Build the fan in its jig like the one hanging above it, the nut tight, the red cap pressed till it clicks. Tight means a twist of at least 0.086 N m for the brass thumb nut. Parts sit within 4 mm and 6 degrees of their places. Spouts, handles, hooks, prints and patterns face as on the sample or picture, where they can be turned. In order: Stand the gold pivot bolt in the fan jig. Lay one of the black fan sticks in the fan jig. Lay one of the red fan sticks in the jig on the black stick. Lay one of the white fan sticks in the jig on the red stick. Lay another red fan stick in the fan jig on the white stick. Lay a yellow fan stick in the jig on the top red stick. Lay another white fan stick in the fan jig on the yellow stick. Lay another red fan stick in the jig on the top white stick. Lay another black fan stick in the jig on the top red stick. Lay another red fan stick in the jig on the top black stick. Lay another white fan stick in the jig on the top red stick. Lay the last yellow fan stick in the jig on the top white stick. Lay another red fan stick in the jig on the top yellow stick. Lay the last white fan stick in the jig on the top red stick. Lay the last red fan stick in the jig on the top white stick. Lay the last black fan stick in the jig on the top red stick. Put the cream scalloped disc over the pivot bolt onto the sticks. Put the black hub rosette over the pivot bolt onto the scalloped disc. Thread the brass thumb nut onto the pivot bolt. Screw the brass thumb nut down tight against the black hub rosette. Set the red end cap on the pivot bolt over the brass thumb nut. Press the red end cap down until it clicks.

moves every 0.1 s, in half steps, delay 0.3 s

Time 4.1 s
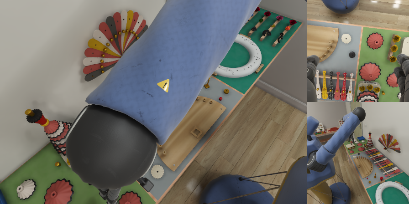C559 R473629267501600499434500425152t500408677i515590678m485590678e548518343

R500498497
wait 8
R501498499500494500500t500501500i500499500m500499500
R501498499500460500500t500509500i500491500m500491500
R500498497500422500500t500512500i500488500m500488500
R501498496503400500500t500511500i500489500m500489500e513466476
R501498496503396500500t500509499i500490499m500490499
R501498496500398500500t500507500i500489500m500489500e514466475
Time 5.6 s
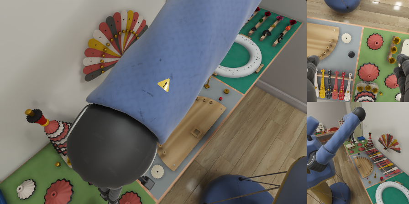C559 R473629267501600499443500418152t500411677i515588679m485588679e549518343

R500498497500398500500t500506500i500489500m500489500
R500496500500418500500t500506500i500489500m500489500
R501498499500456500500t500507500i500489500m500489500
Rt500507500i500489500m500489500
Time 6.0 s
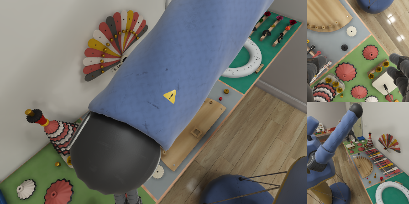C559 R473629267501600500513500401125t500424677i515572678m485572678e551510338

Rt500508500i500489500m500489500
R500498497500500500500t500508500i500489500m500489500
Rt500509500i500488497m500488497
Rt500509500i500488492m500488492
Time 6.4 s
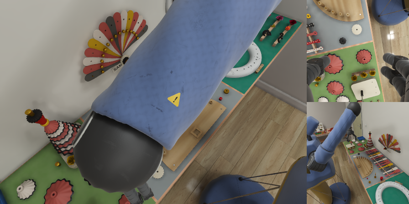C559 R473629267501600500548500412105t500432677i515559678m485559678e553507335

Rt500509499i500488486m500488486
Rt500509500i500488485m500488485
Rt500511494i500489489m500489489
Rt500512489i500490495m500490495
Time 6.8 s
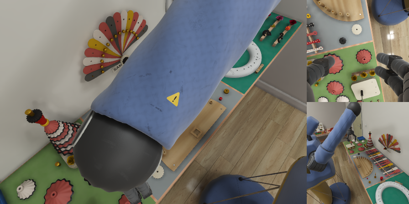C559 R473629267501600500548500412080t500442677i515545675m485545675e553507335

Rt500512485i500491498m500491498e497494500
Rt500512487i500495500m500495500
Rt500510492i500495500m500495500e491494503
Rt500508496i500496500m500496500e490496504
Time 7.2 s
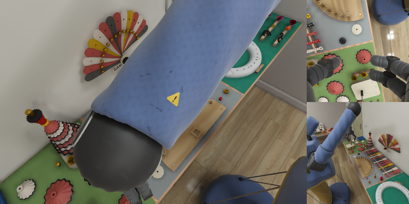C559 R473629267501600500548500412052t500456672i515530660m485530660e553507335

Rt500506499i500497500m500497500e489492506
R501502499t500505500e487494504
Rt500503500e487492504
Rt500504499i500498499m500498499e486490506
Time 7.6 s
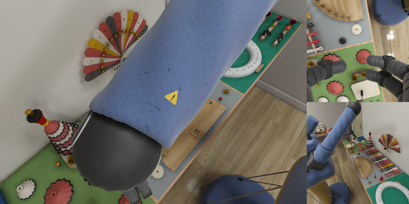C559 R473629267501600500548500412032t500469659i515524660m485524660e552505335

Rt500503500i500499500m500499500e484488504
Rt500503499i500497499m500497499e484488504
Rt500506498i500495498m500495498e483488506
Rt500501500i500501500m500501500e483488506
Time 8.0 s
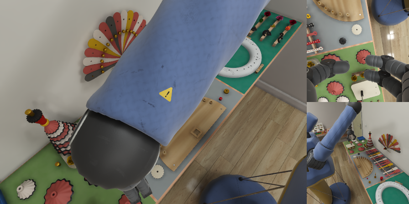C559 R473629267501600500548500412026t500474658i515522660m485522660e550503336

Re483486506
Re482486504
Ri500502501m500502501e480484506
Rt500499501e480486506
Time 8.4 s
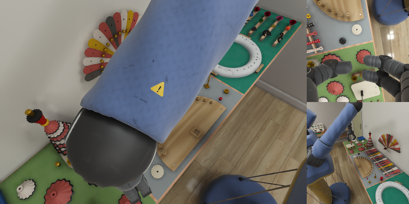C559 R473629267501600500548500412017t500479657i515519659m485519659e547499337

Re482486504
Re482488504
Re482488504
Re483486503
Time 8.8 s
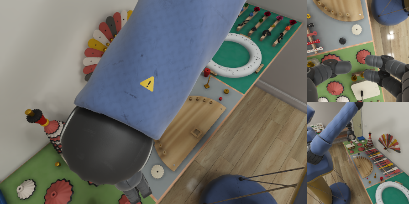C559 R473629267501600500548500412022t500477658i515522660m485522660e543495337

R500498497e483488503
Re483488503
Re483488503
Re483488503
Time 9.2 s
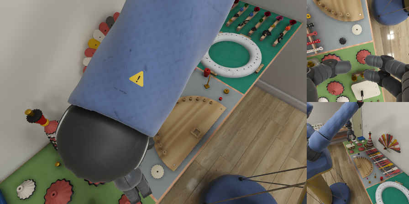C559 R473629267501600500548500412023t500476659i515522660m485522660e540492338

Re483488503
Re484488501
Re484488501
Re484490501
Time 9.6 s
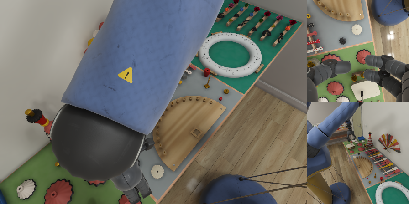C559 R473629267501600500548500412023t500476659i515522660m485522660e536489338

Re484488501
Re484490501
Re484490501
Re484488501
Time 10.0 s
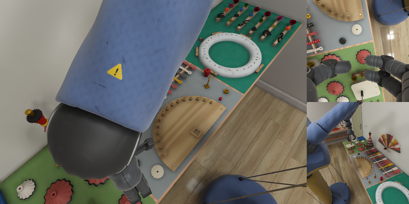C559 R473629267501600500548500412023t500476659i515522660m485522660e533486338

Re486488500
Re486490500
R501498499e486490500
Re486488500
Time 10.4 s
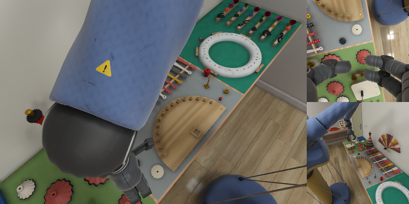C559 R473629267501600500548500412023t500476659i515522660m485522660e530483338

Re487492499
Re490494499
Re493496501
Re493496501
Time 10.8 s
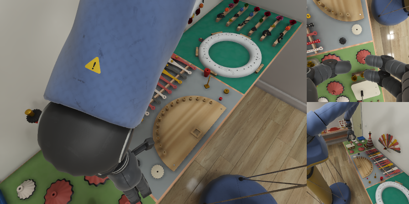C559 R473629267501600500548500412023t500476659i515522660m485522660e527480337

Re493496501
hold
R501496499e496498501
hold
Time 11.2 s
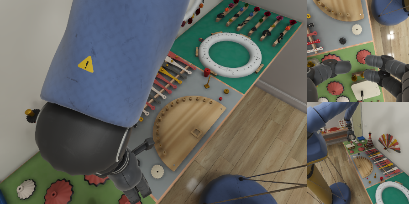C559 R473630267501600500548500412023t500476659i515522660m485522660e525478337

hold
Re497502500
hold
hold
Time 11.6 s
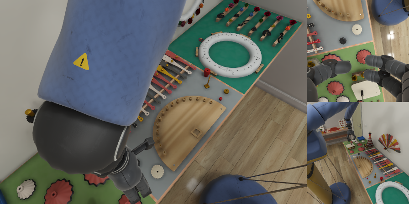C559 R472629267501600500548500412023t500476659i515522660m485522660e525477337

hold
hold
hold
hold
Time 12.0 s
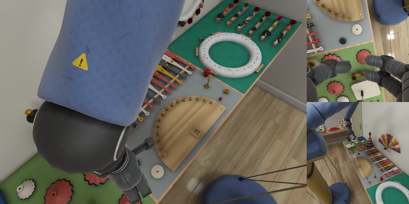C559 R473629267501600500548500412023t500476659i515522660m485522660e524476337

B503506498
B508519494
B515534490
B520544487
R492502491 B522549486
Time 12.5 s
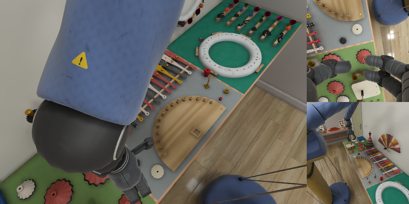C559 R472629267501600500548500412023t500476659i515522660m485522660e524476336

B520547486
B517540488
B511525493
hold
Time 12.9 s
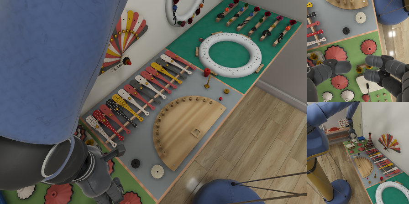C559 R454630264501600500545500411023t500476659i515522660m485522660e511477331

hold
hold
hold
hold
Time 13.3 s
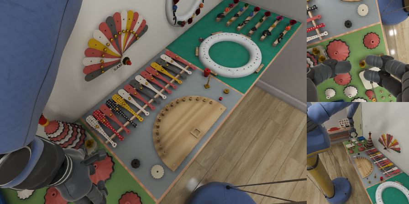C559 R446629263501600500543500410023t500476659i515522660m485522660e503476330

hold
hold
hold
hold
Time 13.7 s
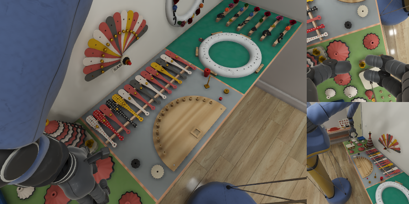C559 R447629263501600500543500410023t500476659i515522660m485522660e502476329

hold
R511502509500498500500
R520506520500494500500
R537512543500486500500
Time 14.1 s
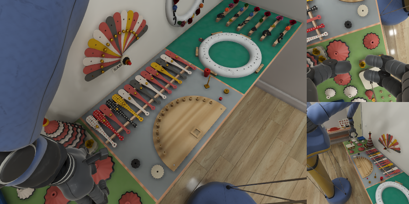C559 R447629263501600500543500410023t500476659i515522660m485522660e502476329

R555518561500482500500e531494551
R567524577500478500500e538494558
R573524582500476500500e545496565
R574526584500474500500e548498568
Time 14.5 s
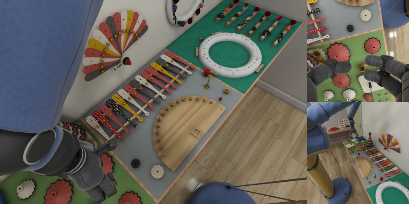C559 R452631269501600500549500413023t500476659i515522660m485522660e505476334

R574526584500474500500e549500567
R573526582500474500500e557520581
R573526582501476499500e566536592
R573526582501476499500
